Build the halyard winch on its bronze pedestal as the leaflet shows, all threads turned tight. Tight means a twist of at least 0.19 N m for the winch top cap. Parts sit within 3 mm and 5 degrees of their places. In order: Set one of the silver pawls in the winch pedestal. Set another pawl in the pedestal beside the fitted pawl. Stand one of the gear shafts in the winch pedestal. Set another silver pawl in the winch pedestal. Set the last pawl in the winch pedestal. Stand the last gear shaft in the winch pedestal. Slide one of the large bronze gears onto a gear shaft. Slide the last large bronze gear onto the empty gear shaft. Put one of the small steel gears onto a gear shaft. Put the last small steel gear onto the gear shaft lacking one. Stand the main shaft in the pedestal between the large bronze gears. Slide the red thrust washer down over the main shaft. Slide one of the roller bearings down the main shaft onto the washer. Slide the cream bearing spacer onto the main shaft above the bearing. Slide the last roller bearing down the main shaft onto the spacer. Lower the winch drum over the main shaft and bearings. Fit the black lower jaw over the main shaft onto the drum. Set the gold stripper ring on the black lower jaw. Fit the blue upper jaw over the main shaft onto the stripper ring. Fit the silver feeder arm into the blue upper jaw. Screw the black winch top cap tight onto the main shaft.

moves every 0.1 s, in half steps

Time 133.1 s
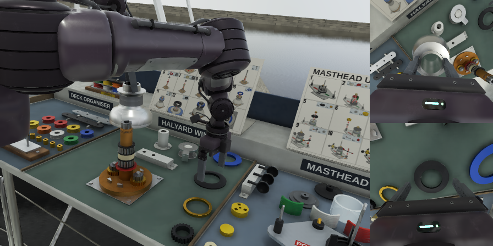C521 R531618450499600499559501580110e518515383 L461567496517598507539500408061e379490464

L507408406e494440478
L507408402e498430468
L506412399500502500500e502434464
L507420397e506436459
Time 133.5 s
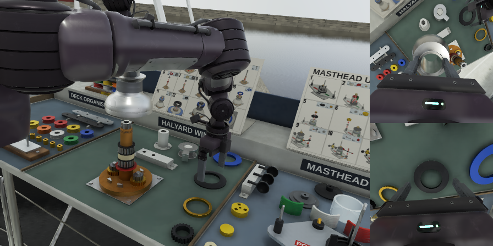C521 R531618450499600499559501580110e518515383 L463549475517598507538500408061e376476458

L508436396e508450463
L511450395e512468472
L512470393499498497500e517480480
L513488396e518476473
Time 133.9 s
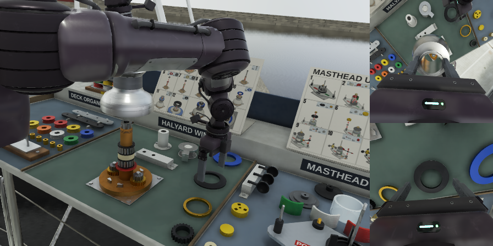C521 R531618450499600499559501580110e517515384 L466542452518598507539500408061e378467452

L509500406501498498500e521482475
L507506421501498498500e525494485
L502512453e519504495
L497520485e511510504
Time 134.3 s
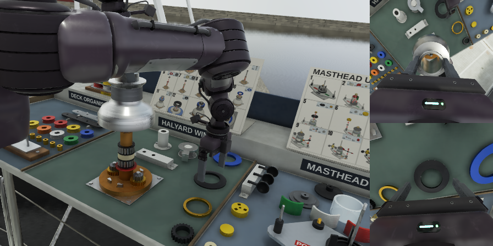C521 R531618449499600499559501580110e517515384 L468546438518598508540500408061e382466448

L495540501e513520513
L494562503e518530517
L494574499e523544523
L498572496e523548523
